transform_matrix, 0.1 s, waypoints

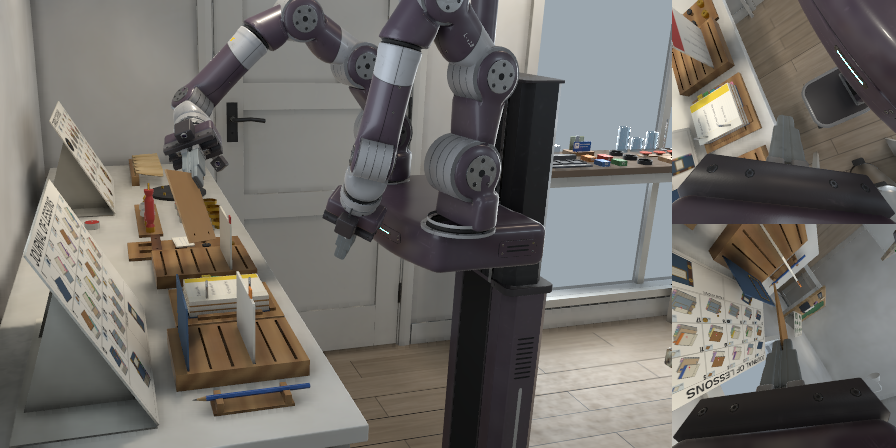R 501 48 1137, 11 89 -45, -89 29 36, 2. L 242 96 1006, 3 -53 -85, -77 54 -36, 0. Base. Camera 645 1284 1426, -30 -91 -28, -95 30 3
right matrix: -0.452 -0.885 0.106 0.501 -0.362 0.291 0.885 0.048 -0.815 0.362 -0.452 1.137; gripper: 0.002
left matrix: -0.643 -0.766 0.027 0.242 -0.661 0.536 -0.525 0.096 0.388 -0.355 -0.850 1.006; gripper: 0.000
base: 0.000 0.000 0.000

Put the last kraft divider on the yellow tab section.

right matrix: -0.561 -0.813 0.154 0.490 -0.238 0.336 0.911 0.033 -0.793 0.475 -0.382 1.133; gripper: 0.000
left matrix: -0.644 -0.765 0.029 0.242 -0.661 0.536 -0.525 0.097 0.386 -0.357 -0.851 1.006
